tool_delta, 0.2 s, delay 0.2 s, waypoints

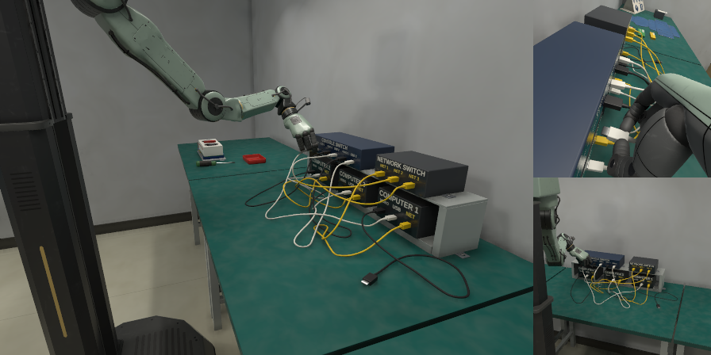R 176 264 1150, 35 93 5, 17 -1 -99, 2, tips 23 40 128, 24 69 130, 8 54 76, -13 52 67. Base. Camera 1211, -1 30 95, 100 2 0

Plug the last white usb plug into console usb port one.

R503499501500500500498t502510495i502490495m500500500r500500500 B499500500
